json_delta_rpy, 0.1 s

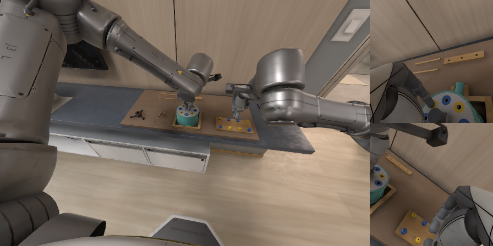R 517 -121 168, 0 0 -100, 100 0 0, 3, tips 17 37 122, 18 65 124, 7 47 80, -11 43 71. L 617 74 116, -1 -2 -100, -81 -59 3, 19, tips 15 -26 134, 16 -75 136, 7 -47 80, -11 -44 71. Base. Head 9 45. Camera 135 12 481, 69 11 -71, 15 -99 0

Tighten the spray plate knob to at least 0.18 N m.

{"right": {"position": {"x": 0.0, "y": -0.4, "z": -0.1}}, "left": {"position": {"x": -0.5, "y": -0.5, "z": 0.1}, "rotation": {"roll": -0.1, "pitch": -0.1, "yaw": 7.1}}}
